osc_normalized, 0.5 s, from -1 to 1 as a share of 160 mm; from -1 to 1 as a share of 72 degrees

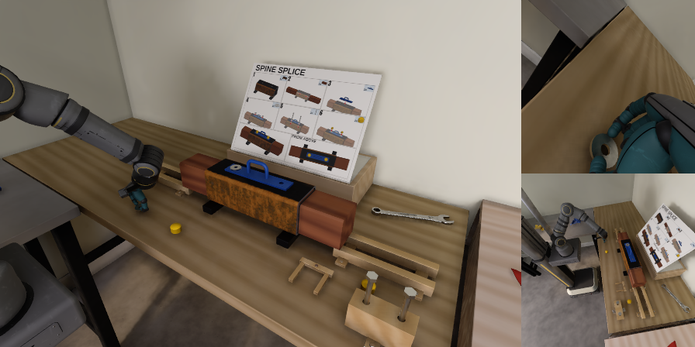R 451 100 834, 0 0 -100, 17 98 0, 15, tips 14 20 91, 14 57 91, 5 37 54. Base. Camera 57 -613 1348, 72 50 -48, 57 -82 -2

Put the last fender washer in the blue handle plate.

[-0.007, 0.000, 0.184, 0.000, 0.000, 0.000, 1.00, 0.000, 0.000, 0.000, 0.000, 0.000, 0.000, 0.000, 0.000, 0.000, 0.000, 0.000, 0.000]
